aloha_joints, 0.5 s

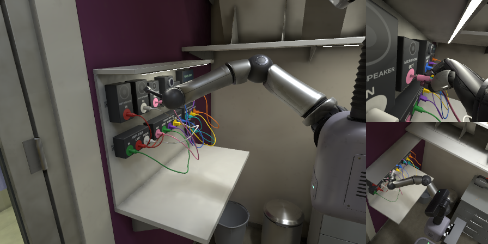R joints 129 17 43 80 58 92 -25, 652 -209 347, 73 -35 -59, -9 -90 43, 0, tips 9 33 103, 14 43 105, 6 39 51, -9 36 46. Torso joints 802. Base. Camera 192 539 534, 43 -85 -30, -90 -44 -4
[2.247, 0.297, 0.745, 1.401, 1.021, 1.598, -0.437, 0.00, 0.009, 0.033, 0.103, 0.014, 0.043, 0.105, 0.006, 0.039, 0.051, -0.009, 0.036, 0.046, 0.802, 0.000, 0.000, 0.000]

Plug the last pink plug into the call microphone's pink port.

[2.265, 0.312, 0.743, 1.436, 1.016, 1.604, -0.425, 0.00, 0.013, 0.038, 0.101, 0.015, 0.039, 0.102, 0.006, 0.038, 0.054, -0.009, 0.035, 0.050, 0.802, 0.000, 0.000, 0.001]
